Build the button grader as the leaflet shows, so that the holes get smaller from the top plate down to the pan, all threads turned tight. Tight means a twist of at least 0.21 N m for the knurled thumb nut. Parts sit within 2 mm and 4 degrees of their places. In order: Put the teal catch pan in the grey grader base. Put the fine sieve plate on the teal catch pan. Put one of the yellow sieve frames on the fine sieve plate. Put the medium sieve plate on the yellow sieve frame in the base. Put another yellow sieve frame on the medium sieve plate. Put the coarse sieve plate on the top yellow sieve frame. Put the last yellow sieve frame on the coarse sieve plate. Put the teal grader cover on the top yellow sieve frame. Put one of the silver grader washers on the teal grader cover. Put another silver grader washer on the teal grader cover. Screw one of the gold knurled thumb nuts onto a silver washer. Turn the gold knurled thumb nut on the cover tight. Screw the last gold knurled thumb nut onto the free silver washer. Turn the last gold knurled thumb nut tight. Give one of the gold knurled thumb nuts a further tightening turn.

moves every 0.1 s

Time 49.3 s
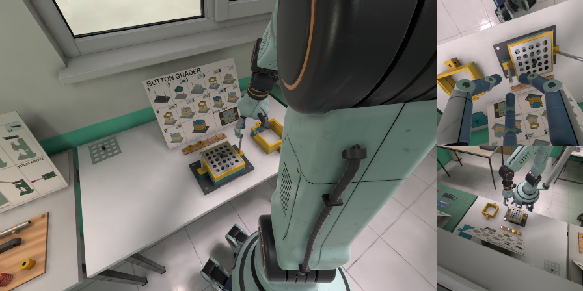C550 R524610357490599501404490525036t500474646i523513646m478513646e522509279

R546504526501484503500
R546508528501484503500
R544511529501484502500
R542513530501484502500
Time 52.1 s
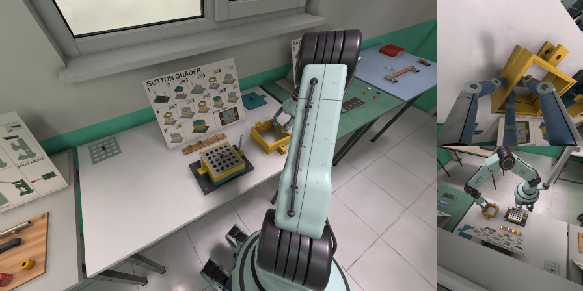C550 R570645396477596486416473452018t500483647i514508647m485509646e551542338

Ri495497500m503498501
Ri495497500m504498501
Ri495497499m504498500
Ri494496499m505497499
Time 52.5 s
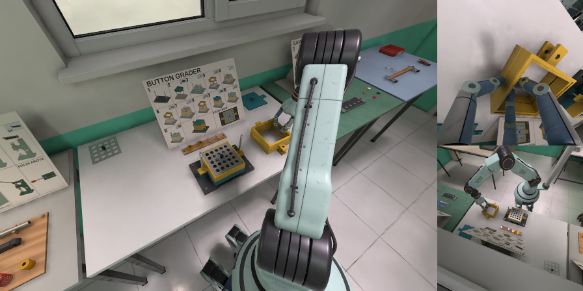C550 R570645396477596486416473452013t500481646i509506647m488507647e551542338

Rm505497499
Ri495496499m505497500
R500499500m504497500
R500492500m505497500
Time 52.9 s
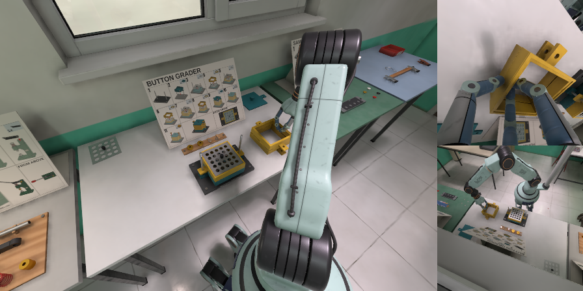C550 R569645396477596486416473452009t500480647i507504648m492505648e551542337

R500483500t500507498i491494495m508495495
R500473499t500519491i477487482m522487483
R500465500t500529483i466480467m532481468
R500459500500500501500t500530481i465479463m534480465
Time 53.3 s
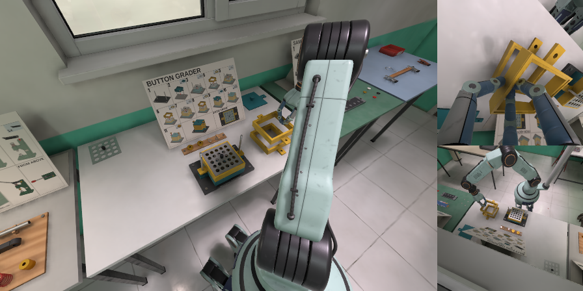C550 R569632396477596487416474452004t500483646i505503646m495504646e550538334

R500456500t500530481i465479464
R500454500
R500455500
R500460500
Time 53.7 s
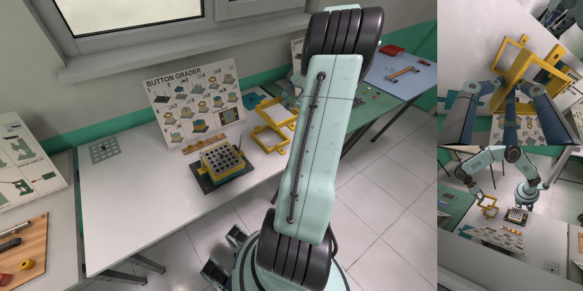C550 R569612396477596487416474452003t500483646i505503646m495504646e548532329

R500468500
R500481500
hold
hold
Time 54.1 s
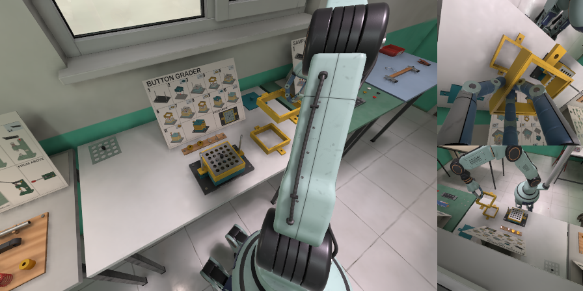C550 R569605396477596487416473452003t500483646i505503646m495504646e548531327

hold
hold
hold
B500502500
B502506500
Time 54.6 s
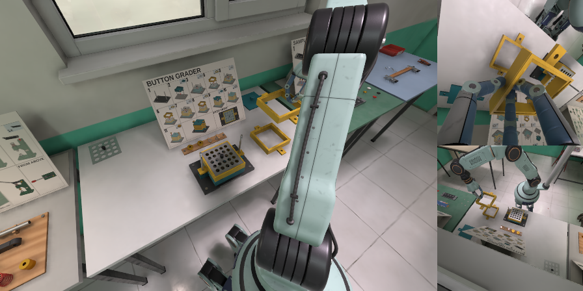C550 R569606396477596486416473452003t500483646i505503646m495504646e548531327

B504511500
B506517500
B509523500
B510527500
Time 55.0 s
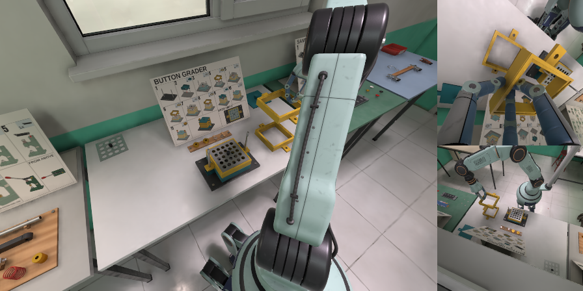C550 R569606396477596486416473452003t500483646i505503646m495504646e549531328

B511531500
B512533500
B513534500
B513534500
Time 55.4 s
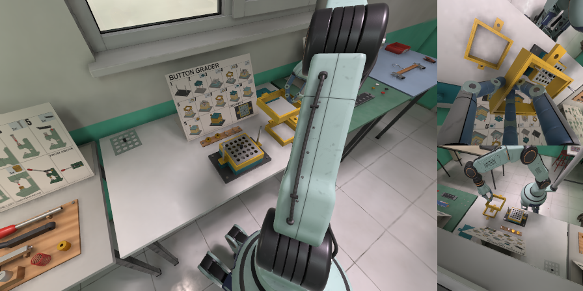C550 R569605396477596487416473452003t500483646i505503646m495504646e550531328

B513534500
B512532500
B511529500
B509526500
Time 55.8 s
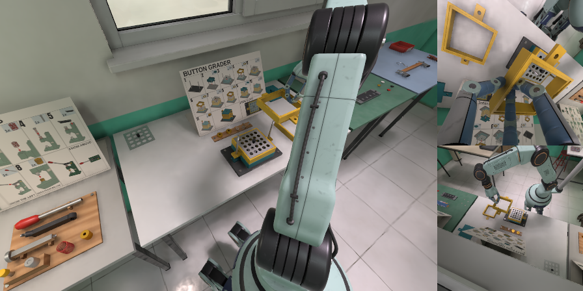C550 R569605396477596487416473452003t500483646i505503646m495504646e550531328

B507521500
B506516500
B504511500
hold
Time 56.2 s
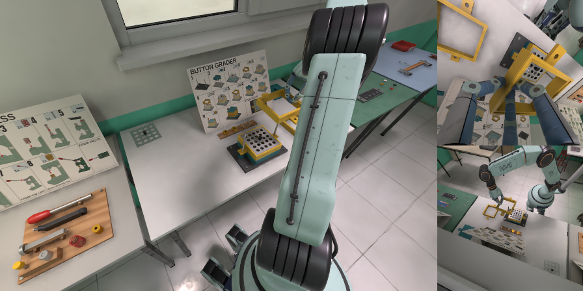C550 R570605396477596487416473452003t500483646i505503646m495504646e549531327

hold
hold
hold
hold
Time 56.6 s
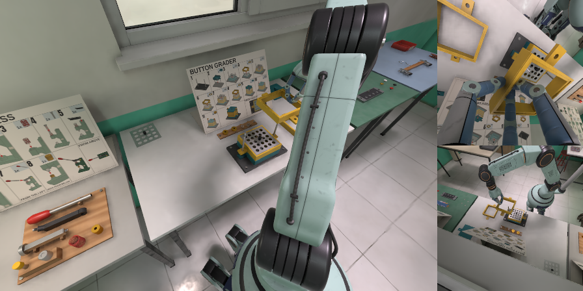C550 R569605396477596487416473452003t500483646i505503646m495504646e548531327

hold
hold
R498499497500507500500
R496499493500515500500
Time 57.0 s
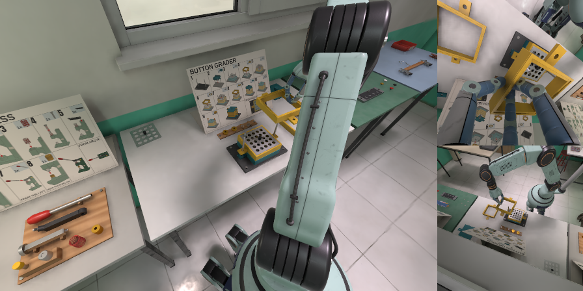C550 R569606395476596488413473459003t500483646i505503646m495504646e548530326

R494498489500518500500
R493497487500517500500
R491497486500517501500
R490497485500517501500
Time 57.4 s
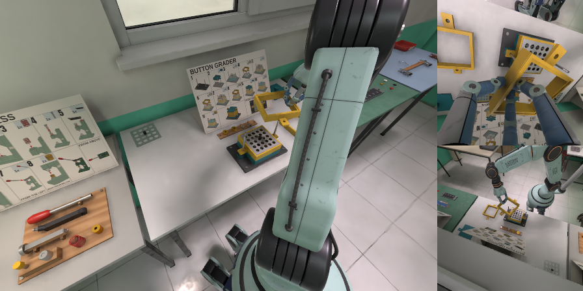C550 R565605389473596496405473483003t500483646i505503646m495504646e544524319

R490497483500517500500
R490497483499517500500
R490497483499517501500
R490498483500517500500
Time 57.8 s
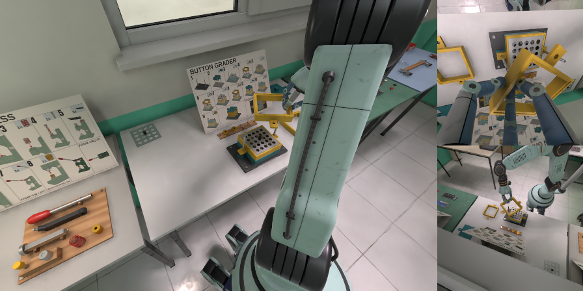C550 R561604382473596503404473509003t500483646i505503646m495504646e539518309

R489498483500517500500
R488498482500518500500
R489499483500517500500
R490499483500517501500
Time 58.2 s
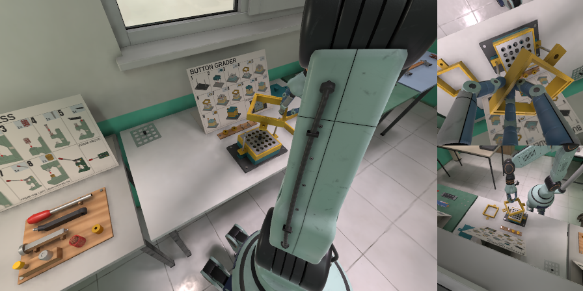C550 R556604375475596510410473534003t500483646i505503646m495504646e533513299

R490500483499517501500
R489501483499517500500
R489501483500517500500
R490502484500517500500
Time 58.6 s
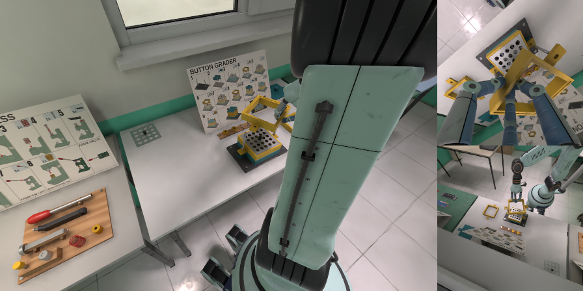C550 R552604367478596517422473557003t500483646i505503646m495504646e527510288

R491504485500517500500
R491505486500517501500
R492507488500517501500
R494510491500516500500
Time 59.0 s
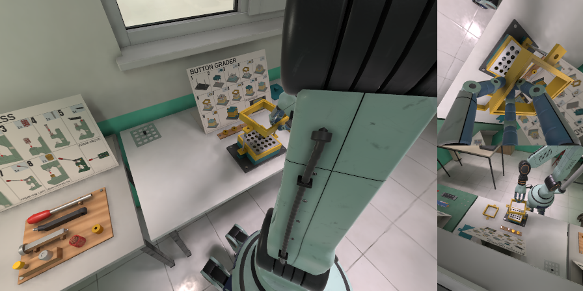C550 R548607362483596522440472575003t500483646i505503646m495504646e523509280

R496512494500514500500
R498512497500511500500
R499507499500507500500
hold
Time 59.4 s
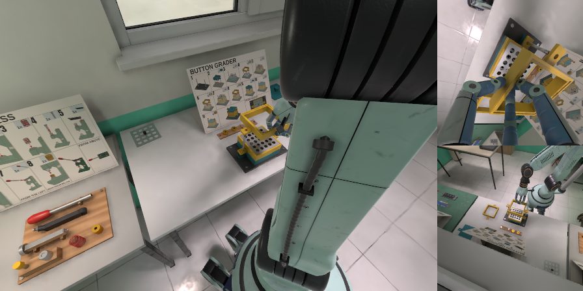C550 R547612361487596524451472583003t500483646i505503646m495504646e522509278

hold
R501501500501499501500
R501503500502499502500
R500503500
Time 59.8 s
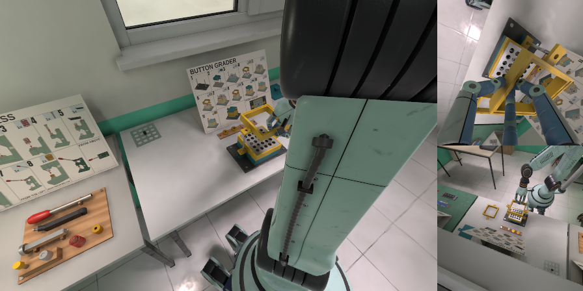C550 R547613361485596525451470582003t500483646i505503646m495504646e522509278

R500503500501500501500
R500503500500500501500
R500504500
R500506500
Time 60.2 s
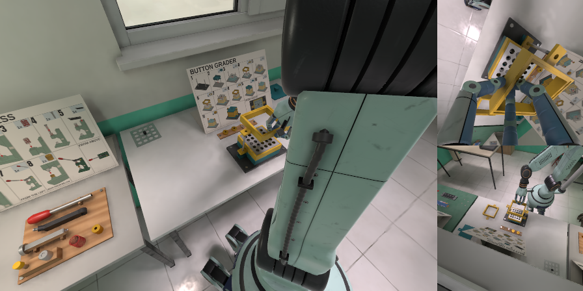C550 R547614361484595525451470582003t500483646i505503646m495504646e523509280

R500507500
R500508500
R500509500
R500508500
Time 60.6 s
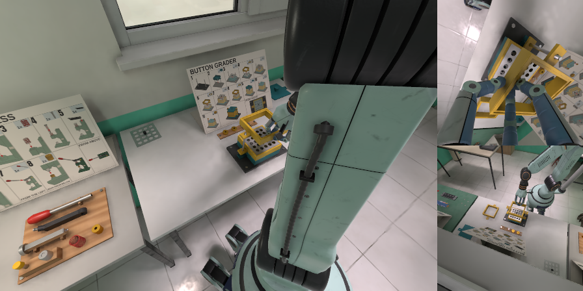C550 R547618361484595525451470582003t500483646i505503646m495504646e524510282

R500507500
hold
R500501499
hold
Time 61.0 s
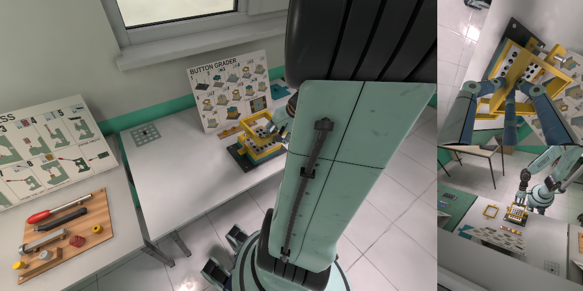C550 R547620361484595525451470582003t500483646i504503646m495504646e524510283

hold
R500508500
R500516500
R500522500
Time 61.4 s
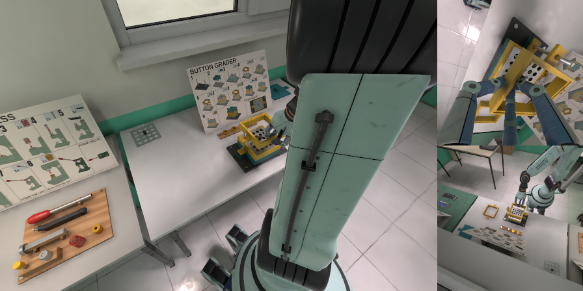C550 R547625361484595525451470582003t500483646i504503646m495504646e525510286

R500524500
R500521499
R500515500
R500510500
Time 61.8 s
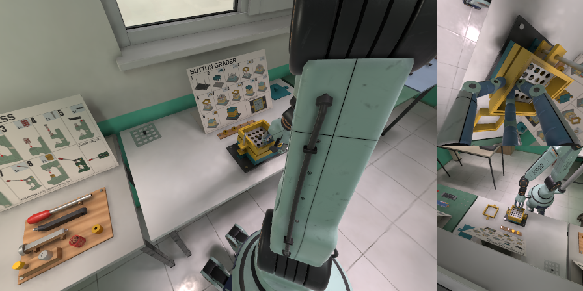C550 R547633361484595525451470582003t500483646i505503646m495504646e527511292

R500507500t500529482i466480465m533481467
R500504499t500521488i475485477m524486478
Rt500506497i497498494m503498494
Rt500494501i514507500m487507500
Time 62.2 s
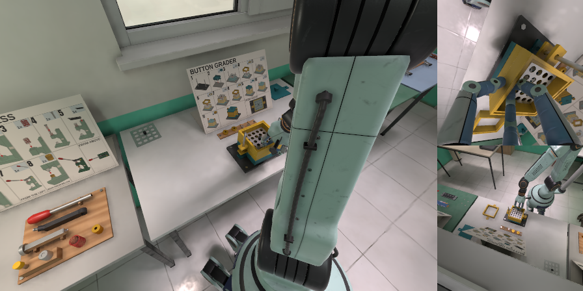C550 R547635361484595525451470582006t500483645i506505645m494505645e528512294

Rt500493501i516508501m485507501
Rt500492501i516507502m485506502
Rt500496501i509504501m492504502
Rt500499500i503501500m497502501
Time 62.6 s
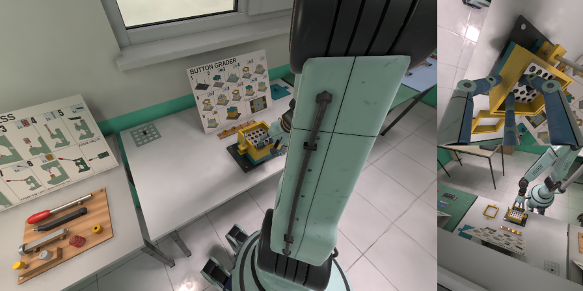C550 R547635361484595526451470582033t500475647i522512646m479512647e528512294

Rt500501500
Ri499500500
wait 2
R500490500t500502499i498499499m503498499
R499479502500499500500t500507497i491495496m510494496
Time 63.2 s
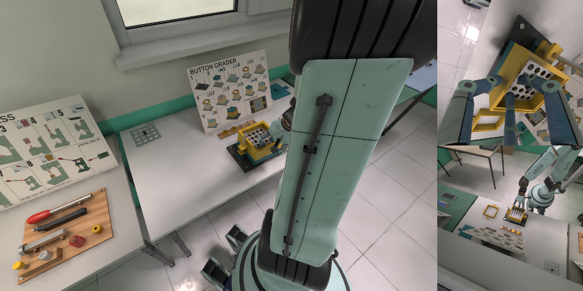C550 R547632361484595526451470582030t500477646i520512646m480511646e527511292

R491471507499497499500t500503499i497498499m504498498
R481468515499495498500t500507498i492495497m509495496
R469475523499494498500t500506498i492495497m507496497
R461484528498494499500t500507497i491495496m508495496
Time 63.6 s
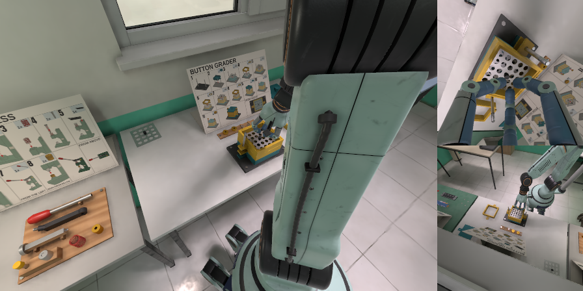C550 R537620368485596523444473578010t500485643i511506642m490506642e524510286

R456491530499495499500t500494503i507504504m492504504
R454495528499495499500m490506505
R452498526499495499500
R451500525500496499500i504502501
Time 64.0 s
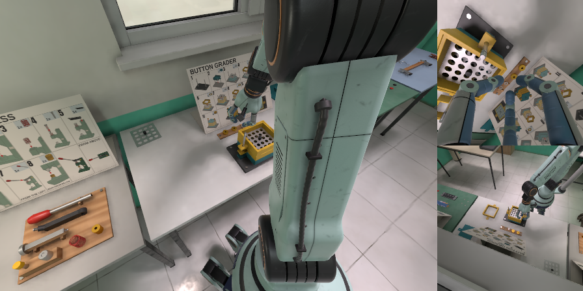C550 R516618380486597520438476575026t500478647i518511647m482511646e522512293

R450502523500496500500
R449503521500495500500
R450504520499495499500
R449505518499495499500
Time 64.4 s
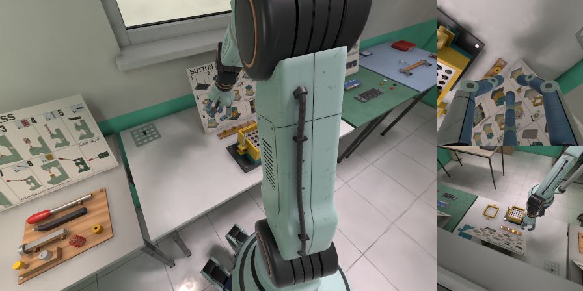C550 R494619389487598518433478571028t500478647i519511646m481511647e517516302

R448506517500496499500
R448506515500496500500
R448507513500495500500
R448508511500495499500
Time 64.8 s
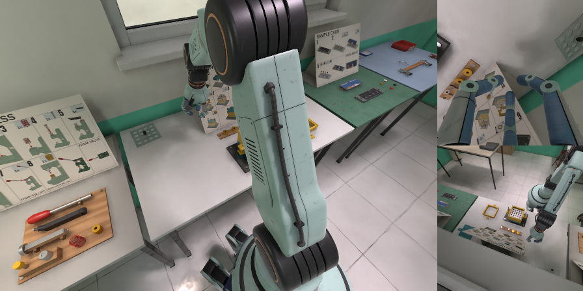C550 R471621395488598516428480566028t500478647i519511646m481511647e509523311

R447508510500496499500
R446508508500496499500
R447509506500496499500
R447510505500495499500
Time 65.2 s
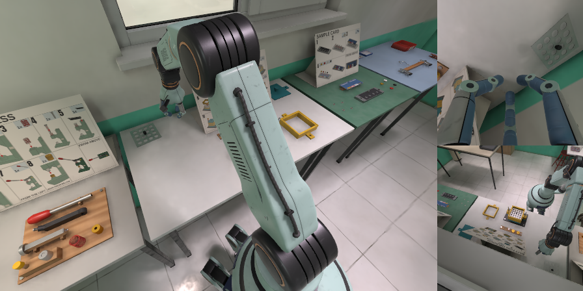C550 R447625398490598515423483562028t500478647i519511646m481511647e498533318

R447511503500495499500
R447512501500495499500
R447513499500495499500
R448514498500495499500
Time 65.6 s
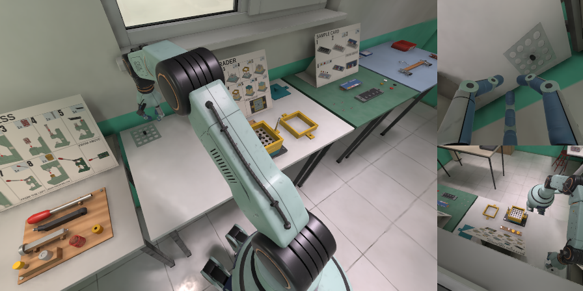C550 R423630398492599514418485556028t500478647i519511646m481511647e485547324

R451516496500495499500
R458518495500495499500
R472520496500496499500
R487520498500497499500
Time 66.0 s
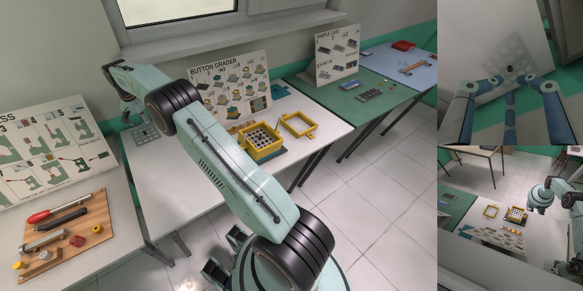C550 R408638395494599513415488551028t500478647i519511646m481511647e474564327

R496512499
R499504500
hold
hold
R501509501
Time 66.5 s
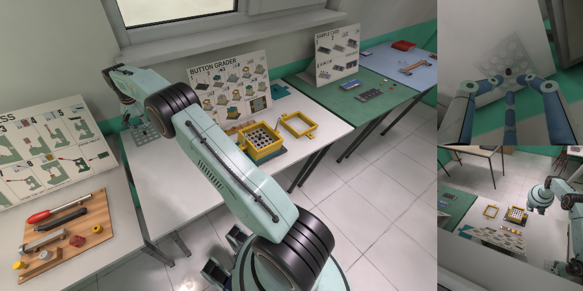C550 R407640395493599513414488550028t500478647i519511646m481511647e473566327

R501518502
R500522502
R500521501t500506500i496498500m504497500
R500518500
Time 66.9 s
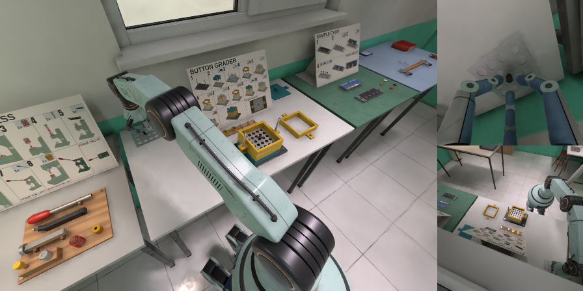C550 R408649396493599513414488550026t500479647i518511646m482511647e472570328

R500513500t500506500i496498500m504497500
R500507500t500506500i496498500m505498500
Rt500506500i496498500m505498500
Rt500506500i496497500m505498500
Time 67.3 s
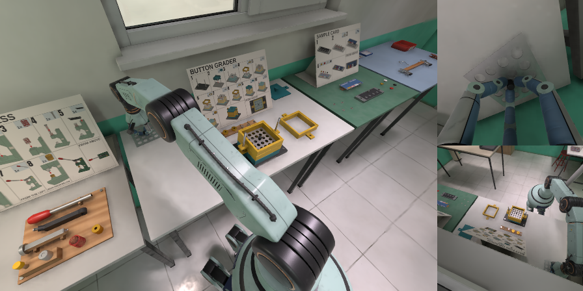C550 R407653396493599513414488550013t500487647i514508647m487508647e472571329

Rt500506500i496497500m505497500
Rt500507496i492495495m508495495
Rt500518489i478487485m522487484
Rt500527480i467481471m533481470
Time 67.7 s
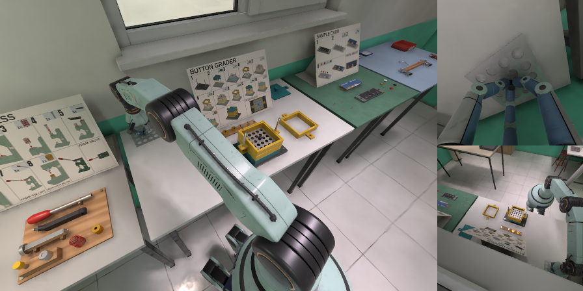C550 R407653396493599513414488550007t500491646i512507646m489506646e472571329

Rt500529478i465480468m535480467
R500499500
R500493500t500527480m534480468
R502486500t500526481
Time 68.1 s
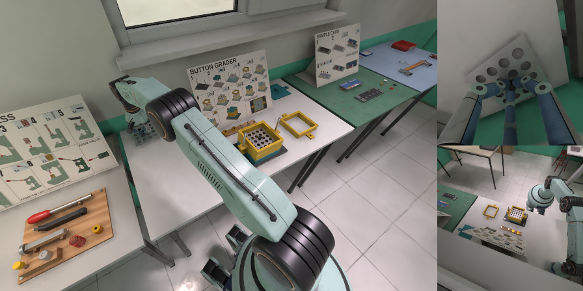C550 R408651396493599513414488550006t500492645i511507646m490507646e472571329

R511480498
R522476496499501501500
R533474493
R541475492
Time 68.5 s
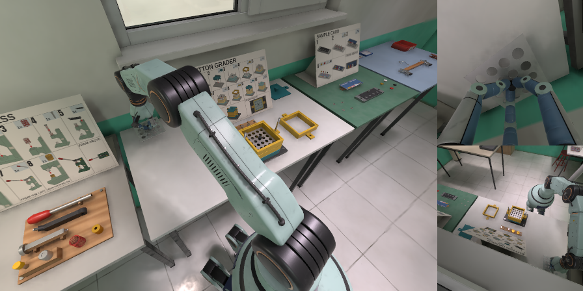C550 R419640394492599512415487550006t500492645i511507646m490506646e478556326

R546476491
R547477491499501499500
R547479491
R547480491499501499500
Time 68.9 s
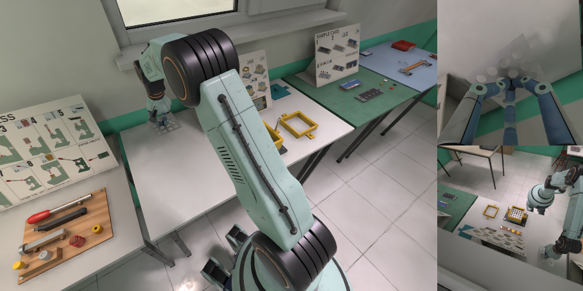C550 R440631390492599512415487551006t500492645i511507646m490506646e491538319

R548480491
R548481492499501500500
R548482491i465481468
R548483491
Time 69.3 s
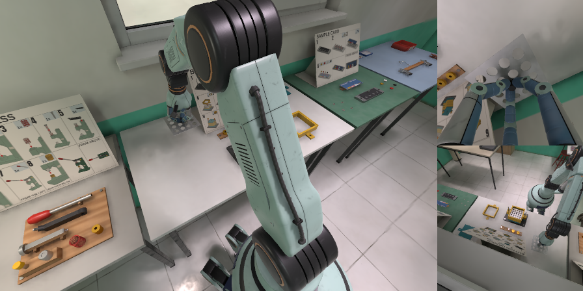C550 R461623386492599512416487552006t500492645i511507646m490506646e503526311

R548483491499501499500
R549483491
R549484492
R550484492499501499500
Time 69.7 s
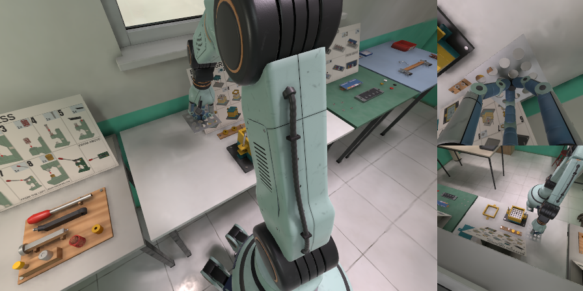C550 R483616383492599511416487553006t500492645i511507646m490506646e512518303

R549485491
R549486491
R549487491
R550488492499501499500
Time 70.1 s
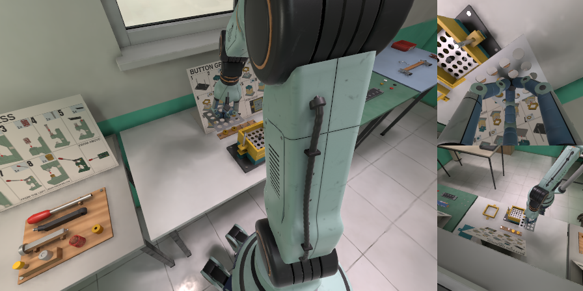C550 R505610379492599511417488554006t500492645i511507646m490506646e519513295

R550490491
R551492491
R552494491499501499500
R551500491t500525482i464482468m535481468
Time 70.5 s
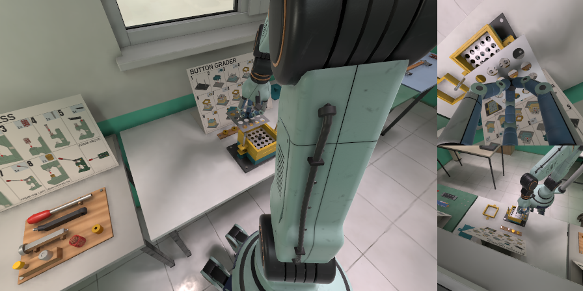C550 R528607375493599509417489555006t500492645i511507646m490506646e522511290

R544513493499501500500
R535526495
R520533497499501499500
R507534499
